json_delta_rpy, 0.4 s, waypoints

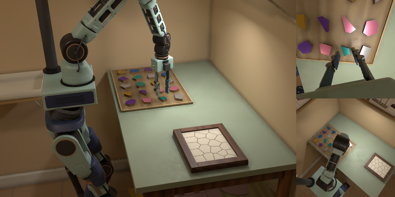R 445 155 62, 1 0 -100, 94 34 0, 46. Base. Camera 61 -1492 907, 16 87 -47, 98 -20 -3

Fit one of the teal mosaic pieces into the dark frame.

{"arm": {"position": {"x": 1.0, "y": 0.2, "z": -23.3}, "rotation": {"roll": 0.5, "pitch": 0.1, "yaw": -0.5}, "grip": 0.27}, "base": {"forward": 0.1, "left": 0.0, "turn_left": 0.0}}
